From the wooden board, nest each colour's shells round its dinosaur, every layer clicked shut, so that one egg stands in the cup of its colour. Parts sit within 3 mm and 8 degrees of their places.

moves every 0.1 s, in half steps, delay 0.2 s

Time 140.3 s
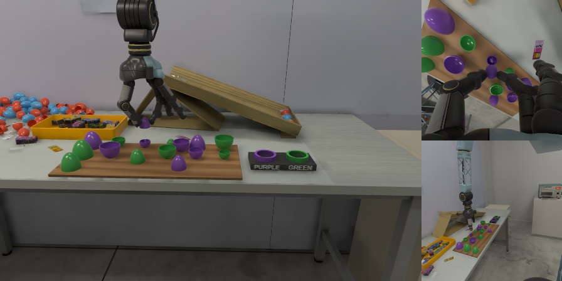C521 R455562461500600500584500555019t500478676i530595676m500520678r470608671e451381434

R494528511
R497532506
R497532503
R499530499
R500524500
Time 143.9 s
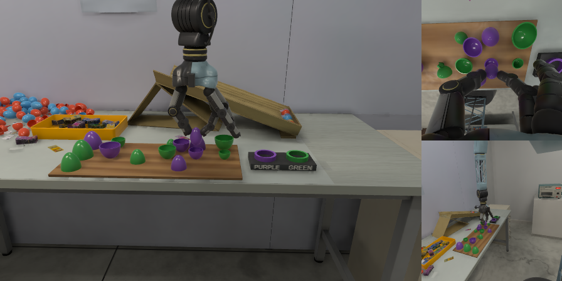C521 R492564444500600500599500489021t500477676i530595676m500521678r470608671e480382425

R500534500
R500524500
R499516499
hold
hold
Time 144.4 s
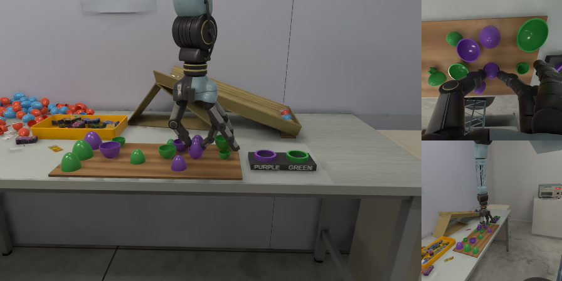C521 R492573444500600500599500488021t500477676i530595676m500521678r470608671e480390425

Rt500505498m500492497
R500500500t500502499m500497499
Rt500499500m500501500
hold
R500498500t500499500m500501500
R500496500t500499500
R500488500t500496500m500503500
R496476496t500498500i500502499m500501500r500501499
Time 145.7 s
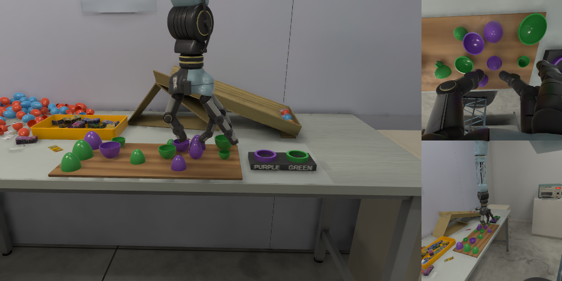C521 R489566440500600500599500488033t500471676i530603672m500527679r470612667e480383425

R477512469i500508494
R489510488i500505496r500503497
R495506494r500505496
Rr500505496
Rr500505496
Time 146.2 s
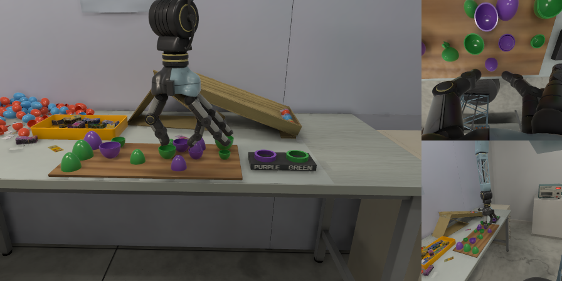C521 R481565429500600500599500488044t500465676i530624658m500532679r470619662e480381424

hold
hold
R499510499
R499522499
R499538499
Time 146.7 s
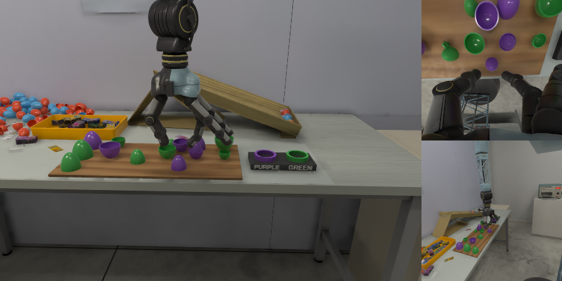C521 R481566429500600500599500488044t500465676i530625657m500532679r470625657e480381424

R500546500
R500548500
R500542500t500503500m500497500
R500528500t500506500m500494500
R500516500t500510500m500490500
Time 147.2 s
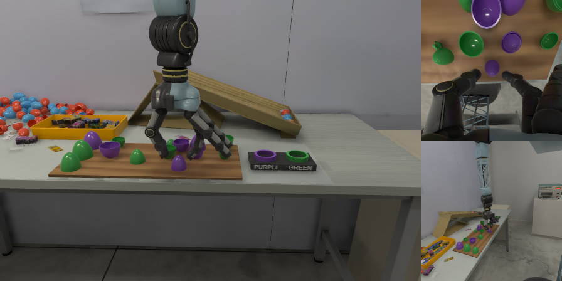C521 R481575429500600500599500488044t500465676i530625657m500532679r470625657e481390425

R499508499t500511500m500494500
Rt500506499m500494499
Rt500502499i500499501m500494498r500498502
Rt500503498i500496504m500492497r500493506
R501502499i500493506
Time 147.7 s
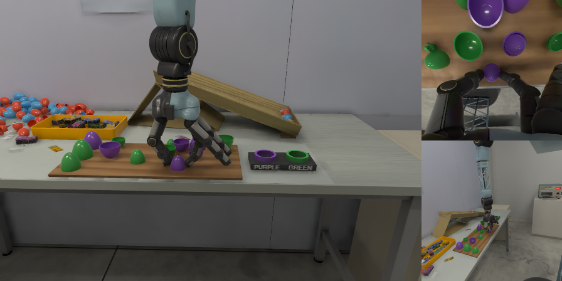C521 R481579429500600500599500488031t500472677i530625657m500526679r470625657e480394424

Ri500492506r500493506
Ri500494505r500492506
R501496501t500507498i500494504m500490497
R504488504500502500500t500511497i500492505m500484495r500494504
R509466513500510500500t500512496i500493505m500482494r500492505
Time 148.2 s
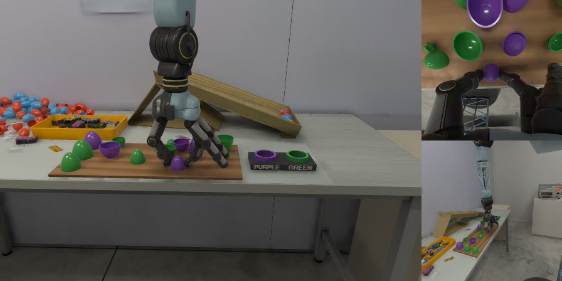C521 R481579429500600500599500488030t500472676i530616664m500525678r470617664e481394424

R517440525500522500500i500492505r500492505
R529426541500532500500t500512496i500492505r500492505
R536428551499542501500r500492504
R537448553499542501500i500494503r500493504
R536472548500538500500i500495502r500494503
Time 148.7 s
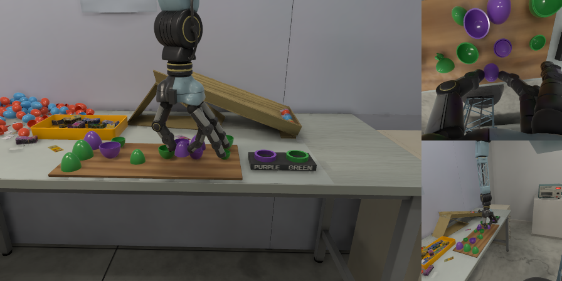C521 R485569433500600500597500475027t500473675i530606671m500524678r470605671e481384424

R525496534500528500500i500495502m500482494r500495502
R515508522500516500500i500495502
R505510509500506500500i500496502r500497501
R503506503
hold
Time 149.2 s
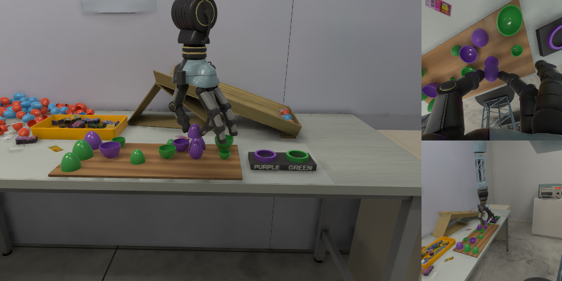C521 R492563443500600500586500449027t500473675i530597675m500523678r470596676e478380425

hold
R500502500500502500500
hold
R500500500
hold
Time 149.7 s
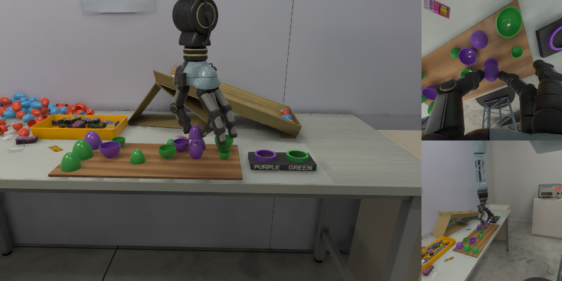C521 R492564444500600500585500448027t500473675i530595676m500523678r470595676e478381425

hold
R499508499
R497516500
R499526501
R500528503
R500528500
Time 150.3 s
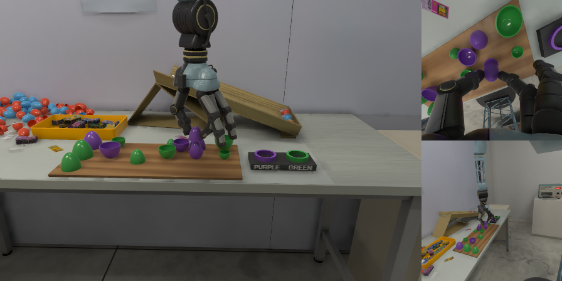C521 R492565443500600500585500447027t500473675i530595676m500523678r470595676e478383426

R500526497
R500522500
R501518501
R500516500
R499514499
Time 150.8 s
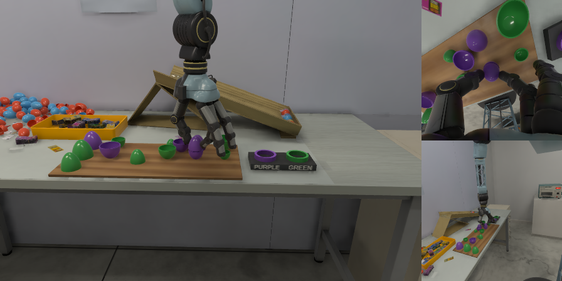C521 R492572444500600500585500447028t500473675i530595676m500524678r470595676e478389426

R499518499
R500520500
hold
hold
hold
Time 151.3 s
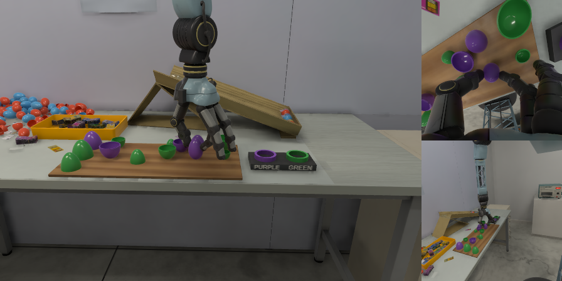C521 R492573444500600500585500447029t500472675i530595676m500525678r470595676e478391426

R499506499t500510497m500483495
R499492499500502500500t500509498m500485496
R494464505500512500500t500508498m500487496
R488436514500524500500m500488496e484440506
R479430525500544500500t500508498m500488497
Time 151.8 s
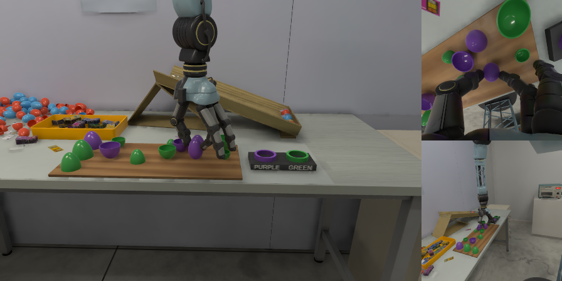C521 R492572444500600500585500447029t500472675i530595676m500525678r470595676e478390426

R472448531500562500500t500507498m500489497
R464472541499574501500
R463488542499578501500
R464498538500572500500
R473500530500558500500m500489497
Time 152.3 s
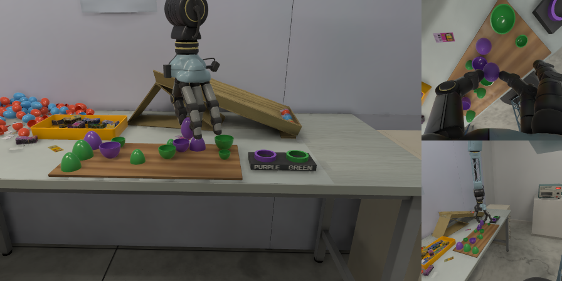C521 R486560451500600500550500414030t500472675i530595676m500525678r470595676e468379429

R485500519500536500500t500507499
R492500510500518500500
R498500504
hold
R499500501500500500500
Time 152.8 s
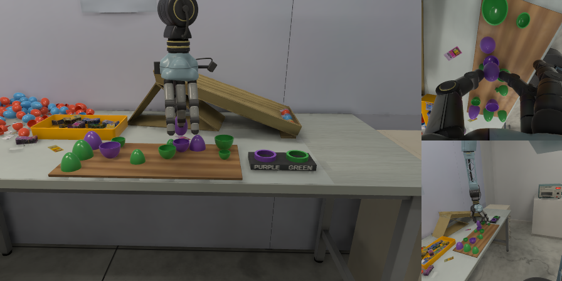C521 R481560457500600500515500401030t500472676i530595676m500525678r470595676e455380433

hold
hold
hold
R500510500
R500524500
R501538499
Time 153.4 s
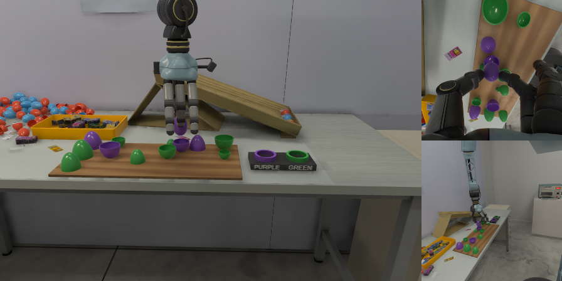C521 R480560457500600500515500401030t500472676i530595676m500525678r470595676e454381433

R501544499
R500542500
R499538499
R499526501
R499518499
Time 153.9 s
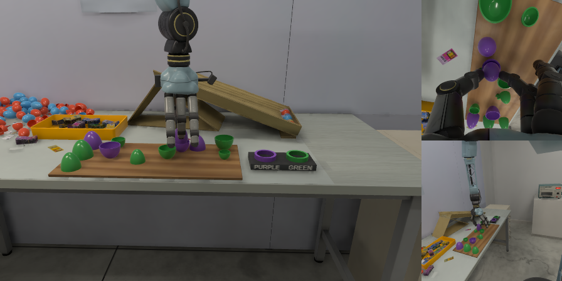C521 R481569457500600500515500401030t500472676i530595676m500525678r470595676e455389434

hold
R501502499
hold
hold
hold
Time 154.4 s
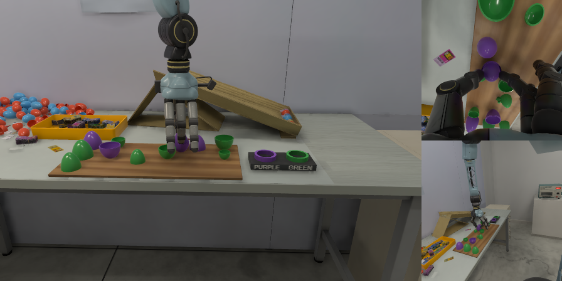C521 R481572457500600500515500401030t500472676i530595676m500525678r470595676e455393434

Rt500503499m500495499
R500500500t500501500m500499500
Rt500499500m500501500
Rt500499500
Rt500499500m500501500
R503498500t500498500m500501500
R508492503t500495500i500502499m500505500r500502499
R521484508t500498500i500510495m500502500r500510495
R542470519t500497500i500516491m500504500r500515492
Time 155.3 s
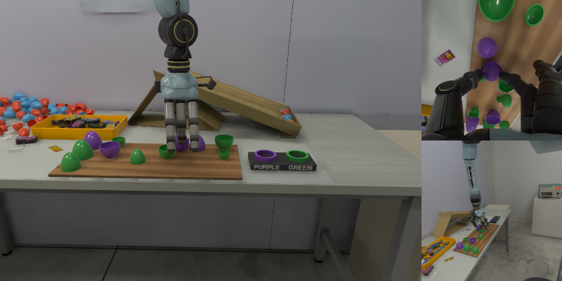C521 R481572457500600500515500401034t500470676i530595676m500527678r470595676e455393434

R557460527t500495500i500517490m500505500r500520488
R551466524t500494499i500516489m500507499r500518488
R533482513i500514490r500514490
R515496505i500511492m500503500r500509493
Ri500507494
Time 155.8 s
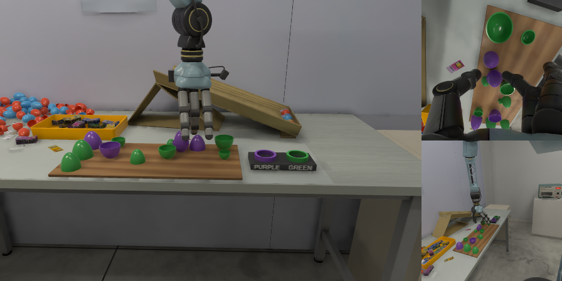C521 R490565461500600500515500401046t500464676i530613666m500534678r470615665e457389433

Ri500503497r500502498
R500500500
Ri500505496
Ri500505496r500503497
hold
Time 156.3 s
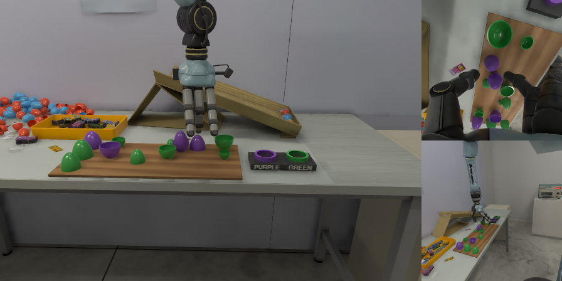C521 R492565462500600500515500401052t500461676i530620661m500537678r470623659e457389433

hold
R500510500
R500524500500502500500
R501540499
R501548501
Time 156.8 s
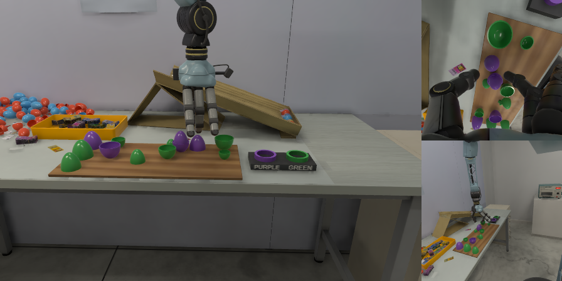C521 R492565462500600500515500401052t500461676i530625657m500537678r470622659e457390433

R501550499
R501544501t500501500m500498500r500502498
R500530500t500505500m500494500
R500518500t500508500m500491500
R500508500t500511500m500489500r500503497
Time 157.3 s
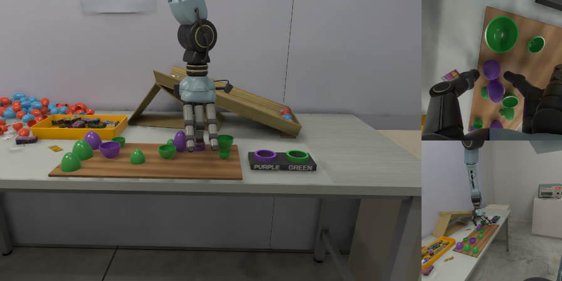C521 R493576462500600500514500401052t500461676i530625657m500536678r470622659e457401432

Rt500501500i500499500m500497499r500503497
Rt500502499i500496503m500494498r500500499
Rt500502499i500493506r500497502
Rt500505499i500493506m500493498r500496503
R500500500i500492506m500494499r500498501
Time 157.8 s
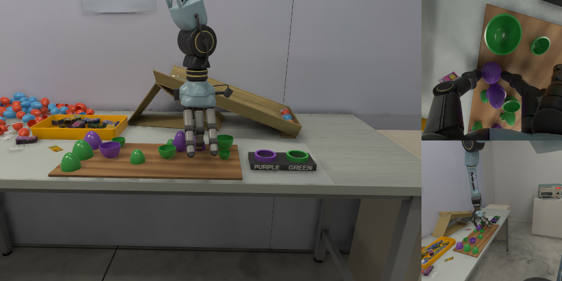C521 R493579462500600500514500401040t500466676i530623658m500529678r470620661e458404432

Ri500492506r500501500
R500494500t500507499i500492505m500490498
R500484500t500511497i500492505m500483495r500501499
R500460500t500512497i500492505m500482494r500496502e506458503
R501428501i500492505r500492505e500428506
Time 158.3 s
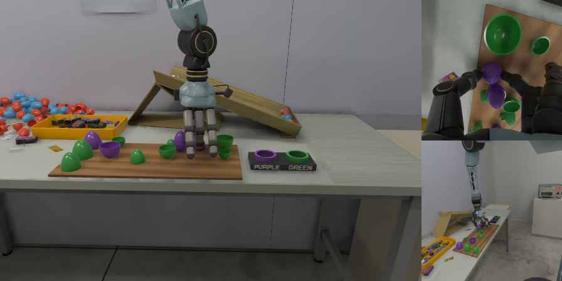C521 R493579462500600500514500401038t500468676i530612667m500529678r470613667e458403432

R496412498t500512497i500492505r500492505e497410506
R486416497i500492504m500483495r500492505
R468442486r500493504
R449470479
R443494473i500497501r500496502
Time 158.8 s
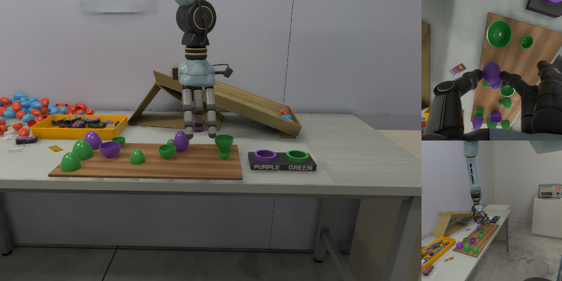C521 R492563462500600501514501401034t500469675i530600674m500527677r470605672e458387433

R456508481
R476512489r500497501
hold
R496504498r500497501
Rr500497501
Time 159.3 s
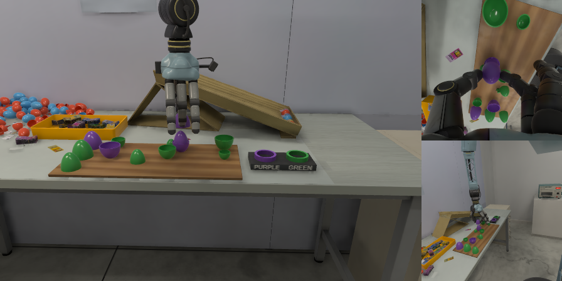C521 R481560457500600500514500401034t500469675i530595676m500527678r470599675e455381433

hold
hold
R500508500
R497518500
R496532498
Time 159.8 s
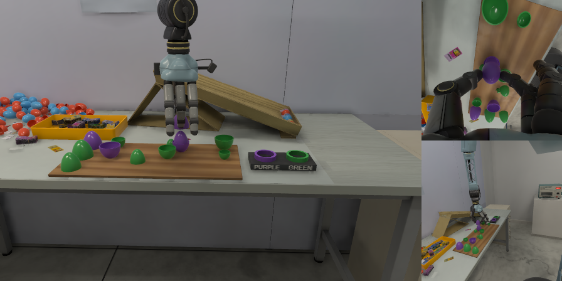C521 R481561457500600500514500401034t500469675i530595676m500527678r470595676e455381433

R497536500
R500536500
R500532500
R500524500
R500518500
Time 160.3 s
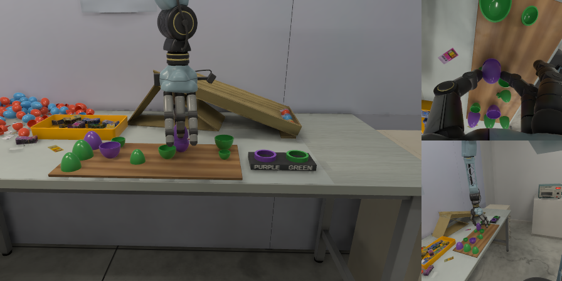C521 R480568457500600500514500401036t500469676i530595676m500528678r470595676e454388434

R500514500
R500514500
R499518499
R499520499
hold
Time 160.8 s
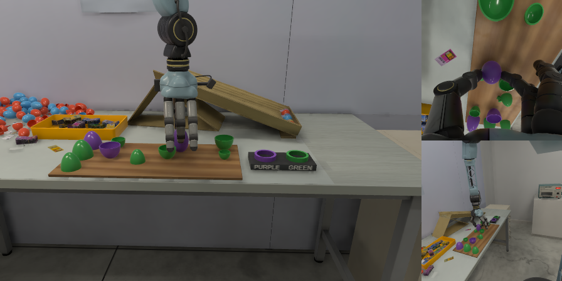C521 R480571457500600500514500401037t500469676i530595676m500529678r470595676e455392434

R500518497
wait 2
R500506497
R499492499499498499500t500509498m500484496
R494460497499496499500t500508498m500485496
R483428496500490500500m500487497
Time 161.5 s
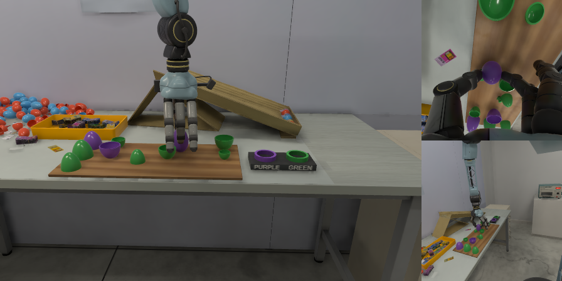C521 R480572457500600500514500401037t500469675i530595676m500529678r470595676e455392434

R458422490500474500500t500507498m500488497
R429444481500454500500
R395472477499436499500t500506499m500488497
R378488473499424499500
R367498470497416500500m500489497
